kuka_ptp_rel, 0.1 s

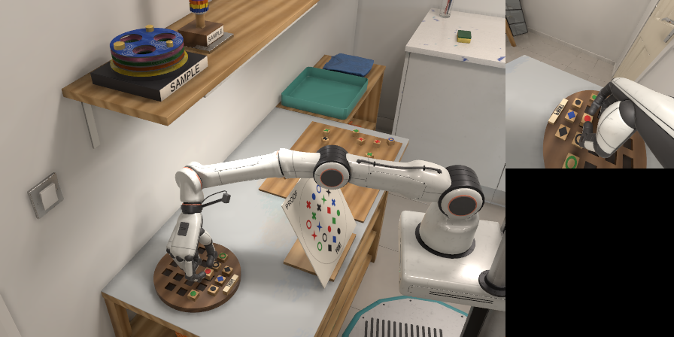R joints -5 74 31 8 95 -101, 750 201 803, -31 0 -95, 26 96 -8, 9, tips 25 44 155, 25 85 157, 9 63 97, -14 59 86, -31 57 78. Torso joints 485. Base. Camera 368 1173 1971, 18 -78 -60, -98 -22 -2

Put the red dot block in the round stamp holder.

PTP_REL {A1 0.00, A2 0.15, A3 -0.03, A4 0.07, A5 -0.12, A6 -0.02}
GRIP(0.0)
